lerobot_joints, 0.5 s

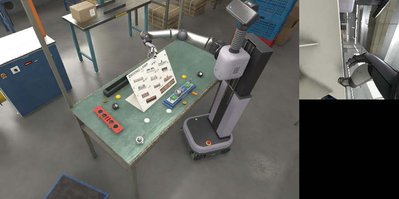R joints 99 48 78 44 -4 -98 -129, 562 -210 1074, 31 70 -64, -53 69 49, 40, tips 13 13 105, 20 66 105, 6 66 105, -8 34 55. Torso joints 745. Base. Camera 877 944 1915, -17 -66 -74, -97 24 1
{"j1.pos": 98.7, "j2.pos": 47.7, "j3.pos": 77.6, "j4.pos": 44.2, "j5.pos": -4.3, "j6.pos": -97.9, "j7.pos": -128.6, "grip.pos": 50, "thumb_x.pos": 12.7, "thumb_y.pos": 12.9, "thumb_z.pos": 104.6, "index_x.pos": 20.0, "index_y.pos": 65.9, "index_z.pos": 105.1, "middle_x.pos": 5.7, "middle_y.pos": 65.8, "middle_z.pos": 105.4, "ring_x.pos": -8.4, "ring_y.pos": 34.0, "ring_z.pos": 55.1, "t1.pos": 744.9, "forward.pos": 0.0, "left.pos": 0.0, "turn_left.pos": 0.0}

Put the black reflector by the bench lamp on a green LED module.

{"j1.pos": 102.7, "j2.pos": 48.0, "j3.pos": 77.6, "j4.pos": 40.8, "j5.pos": -4.2, "j6.pos": -102.5, "j7.pos": -125.0, "grip.pos": 50, "thumb_x.pos": 12.6, "thumb_y.pos": 12.5, "thumb_z.pos": 104.2, "index_x.pos": 19.7, "index_y.pos": 66.0, "index_z.pos": 105.0, "middle_x.pos": 5.7, "middle_y.pos": 65.9, "middle_z.pos": 105.3, "ring_x.pos": -8.4, "ring_y.pos": 33.9, "ring_z.pos": 54.5, "t1.pos": 744.9, "forward.pos": -0.1, "left.pos": 0.0, "turn_left.pos": 0.0}
